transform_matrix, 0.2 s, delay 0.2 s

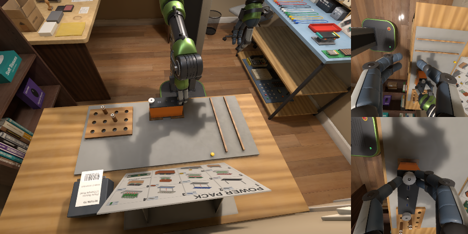R 576 -152 125, 4 2 -100, 98 17 5, 26, tips 0 -23 145, 12 19 146, -12 21 147. L 455 104 306, 0 -1 -100, 100 0 0, 30, tips 0 24 145, 12 -23 146, -12 -23 147. Base. Camera 1040 -245 688, -54 9 -84, 11 99 3
right matrix: -0.170 0.984 0.044 0.576 0.985 0.170 0.018 -0.152 0.011 0.047 -0.999 0.125; gripper: 0.026; thumb: 0.000 -0.023 0.145; index: 0.012 0.019 0.146; middle: -0.012 0.021 0.147
left matrix: 0.001 1.000 -0.001 0.455 1.000 -0.001 -0.012 0.104 -0.012 -0.001 -1.000 0.306; gripper: 0.030; thumb: 0.000 0.024 0.145; index: 0.012 -0.023 0.146; middle: -0.012 -0.023 0.147
base: 0.000 0.000 0.000

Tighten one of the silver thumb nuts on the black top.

right matrix: -0.967 0.255 0.010 0.576 0.255 0.966 0.034 -0.153 -0.001 0.035 -0.999 0.125; gripper: 0.027; thumb: 0.000 -0.023 0.146; index: 0.012 0.022 0.147; middle: -0.012 0.021 0.146
left matrix: 0.001 1.000 -0.002 0.455 1.000 -0.001 -0.012 0.104 -0.012 -0.002 -1.000 0.306; thumb: 0.000 0.023 0.145; index: 0.012 -0.022 0.146
